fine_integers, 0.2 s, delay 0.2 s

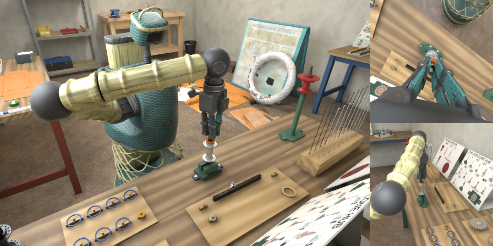R 657 -164 193, 1 0 -100, -13 99 0, 13. Base. Camera 1081 -671 622, -63 58 -52, 67 74 0
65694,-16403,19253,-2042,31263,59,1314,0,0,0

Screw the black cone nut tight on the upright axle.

65610,-16431,19226,9064,29986,187,709,3,17,-1
